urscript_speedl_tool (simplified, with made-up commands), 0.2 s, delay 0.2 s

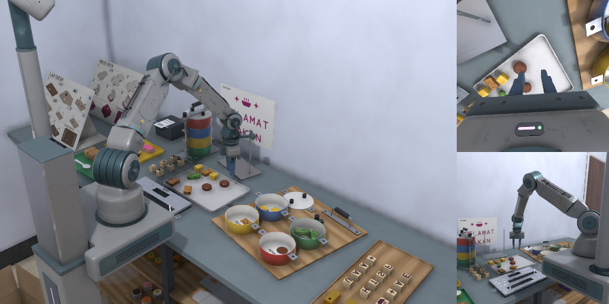R 15 989 1693, 1 100 0, 27 0 -96, 34. Base. Camera 1091, 0 47 88, 100 -1 0

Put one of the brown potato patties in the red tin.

speedl(in_tool([-0.012, -0.029, 0.077, 0.00, 0.00, 0.00]), a=5)
rq_move(177)
set_base([0.000, 0.000, 0.00])
